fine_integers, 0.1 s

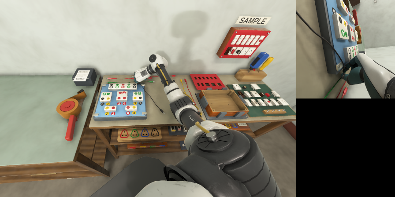R 607 -393 29, 55 -3 -83, 6 100 1, 0, tips 15 39 124, 16 55 125, 7 44 67, -10 42 59, -21 40 54. Base. Head -38 46. Camera 95 -54 578, 48 -42 -77, -61 -79 5
60717,-39271,2947,799,25568,-120,0,1500,3947,12395,1616,5516,12518,664,4390,6669,-1039,4180,5890,-2146,4037,5370,0,0,0,-6623,8060

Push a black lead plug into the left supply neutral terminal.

60745,-39307,2938,803,25578,-107,0,1611,4369,12300,1716,5016,12418,662,4391,6699,-1044,4115,5952,-2083,4016,5404,2,-1,-3,-6621,8060
